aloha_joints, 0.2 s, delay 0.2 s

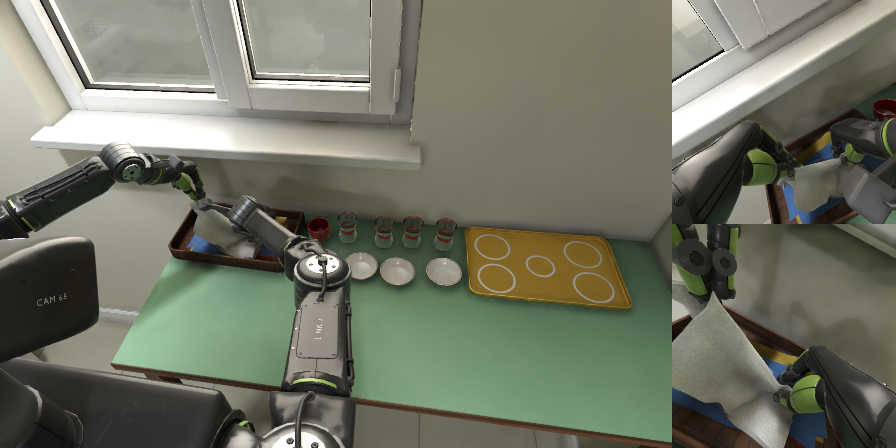R joints 74 -4 -88 45 -130 49 -113, 650 96 30, 0 25 -97, 100 0 0, 0, tips 14 39 126, 23 50 126, 8 50 126, -10 41 58, -21 39 53. L joints 83 43 -81 80 70 -55 42, 640 199 159, 1 -22 -98, -100 5 -2, 0, tips 14 -40 126, 26 -46 124, 6 -51 127, -10 -43 56, -22 -42 51. Torso joints 382. Base. Camera -38 -289 819, 68 15 -71, 17 -98 -5
[1.444, 0.743, -1.412, 1.400, 1.213, -0.967, 0.734, 0.00, 0.014, -0.040, 0.126, 0.026, -0.046, 0.124, 0.006, -0.051, 0.127, -0.010, -0.043, 0.056, -0.022, -0.042, 0.051, 1.283, -0.076, -1.542, 0.778, -2.270, 0.848, -1.976, 0.00, 0.014, 0.039, 0.126, 0.023, 0.050, 0.126, 0.008, 0.050, 0.126, -0.010, 0.041, 0.058, -0.021, 0.039, 0.053, 0.382, 0.000, 0.000, 0.000]

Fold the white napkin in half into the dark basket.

[1.433, 0.749, -1.413, 1.404, 1.208, -0.958, 0.734, 0.00, 0.019, -0.073, 0.112, 0.019, -0.035, 0.120, 0.005, -0.035, 0.118, -0.010, -0.043, 0.056, -0.021, -0.042, 0.051, 1.311, -0.012, -1.541, 0.897, -2.275, 0.900, -1.937, 0.00, 0.018, 0.070, 0.111, 0.020, 0.037, 0.120, 0.004, 0.035, 0.117, -0.010, 0.042, 0.056, -0.021, 0.041, 0.051, 0.382, 0.000, 0.000, 0.000]
